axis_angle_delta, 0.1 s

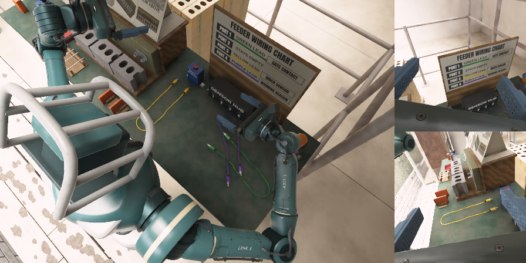R 450 -97 364, 3 98 -21, 100 -4 -7, 110. L 388 228 592, 91 -35 -23, -40 -87 -27, 110. Base. Camera 76 -274 1071, 30 27 -92, 67 -74 0

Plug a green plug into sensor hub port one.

right position: 1.6 1.6 -4.9; rotation: -0.88 0.47 -0.09 2.2
left position: 0.0 0.0 0.0
base: 0.0 0.0 0.0
